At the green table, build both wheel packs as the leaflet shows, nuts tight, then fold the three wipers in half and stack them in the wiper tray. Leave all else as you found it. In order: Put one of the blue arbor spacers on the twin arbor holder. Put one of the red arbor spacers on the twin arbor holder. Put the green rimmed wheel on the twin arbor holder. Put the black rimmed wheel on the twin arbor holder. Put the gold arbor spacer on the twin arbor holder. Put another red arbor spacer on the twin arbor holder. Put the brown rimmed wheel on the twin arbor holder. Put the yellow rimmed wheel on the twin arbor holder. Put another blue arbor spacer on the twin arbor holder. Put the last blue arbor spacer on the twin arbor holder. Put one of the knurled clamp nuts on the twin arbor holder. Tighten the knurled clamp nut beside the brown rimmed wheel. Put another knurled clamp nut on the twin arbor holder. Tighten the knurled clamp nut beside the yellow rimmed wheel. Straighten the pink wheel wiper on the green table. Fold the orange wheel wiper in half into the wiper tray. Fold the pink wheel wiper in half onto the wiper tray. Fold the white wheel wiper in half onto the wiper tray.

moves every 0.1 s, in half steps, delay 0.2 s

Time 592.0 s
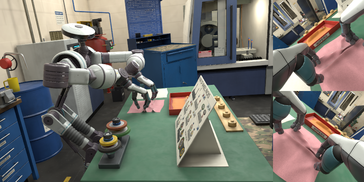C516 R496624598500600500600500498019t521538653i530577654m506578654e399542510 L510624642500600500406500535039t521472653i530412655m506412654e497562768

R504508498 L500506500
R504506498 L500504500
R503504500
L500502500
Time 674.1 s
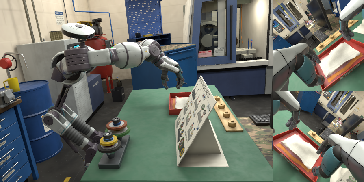C516 R547592585499600500600501503050t521523653i530593654m506593654e425528520 L555591634501600500404501529049t521476653i530407655m506407655e501544754

R479488497t500495500i500504500m500504500 L481486515t500504500i500496500m500496500
R477486496t500498500i500501500m500501500 L478486518t500501500i500499500m500499500
R476484494t500496500i500504500m500504500 L478486518t500504500i500496500m500496500
R476484494t500499500i500501500m500501500 L480486517t500501500i500499500m500499500
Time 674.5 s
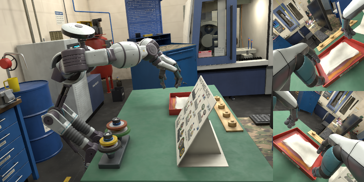C516 R543590584500600500600500503057t521520653i530596654m506597655e422528519 L551588637502600500404501528055t521480653i530404655m506404655e500543757

R476486494t500496500i500504500m500504500 L480486517t500504500i500496500m500496500
R477486496t500499500i500501500m500501500 L480484517t500501500i500499500m500499500e494488522
R476484497t500496500i500504500m500504500 L478484515t500504500i500496500m500497500e494482519
R476484494t500499500i500501500m500501500 L477484517t500501500i500499500m500499500
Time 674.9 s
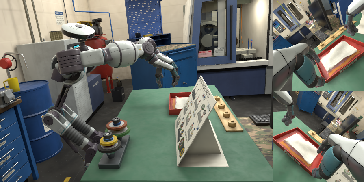C516 R538587583500600500600500503063t521517653i530600654m506600655e417528517 L547585640502600500404502528061t521482653i530401655m506401655e499542762

R476486494t500496500i500504500m500504500 L478484518t500505500i500496500m500496500
R476486494t500499500i500501500m500501500 L478486518t500501500i500499500m500499500
R477486496t500496500i500504500m500504500 L480486517t500504500i500496500m500496500
R476486494t500499500i500501500m500501500 L480486517t500501500i500499500m500499500
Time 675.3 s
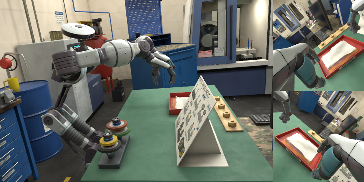C516 R533584582500600500600500503069t521514653i530603655m506603655e413529515 L542582644502600500404502528067t521486653i530398655m505398655e498540766

R476486497t500496500i500504500m500504500 L480486517t501505500i500496500m500496500
R476484494t500499500i500501500m500501500 L478486518t501502500i500499500m500499500
R476484494t500496500i500504500m500504500e480512493 L478484518t500505500i500496500m500496500
R476486494t500499500i500501500m500501500 L480484517t500502500i500498500m500498500
